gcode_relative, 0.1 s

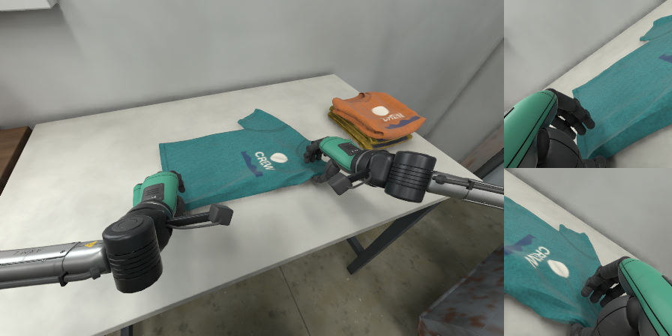R 516 -186 37, 31 18 -93, 91 22 34, 36, tips 15 21 124, 21 72 125, 4 72 125, -12 72 122, -28 74 109. L 440 124 36, 35 0 -94, -91 -23 -34, 36, tips 15 -21 125, 21 -72 125, 4 -72 126, -12 -72 122, -28 -74 109. Base. Head -4 36. Camera 174 -6 425, 67 -6 -74, -7 -100 1

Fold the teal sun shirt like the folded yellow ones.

T1 G91 G1 X0.1 Y0.7 Z0.3 A0.0 B0.9 C0.0 S35.3
T2 G91 G1 X-0.1 Y-0.3 Z0.2 A-0.2 B0.9 C0.0 S35.9
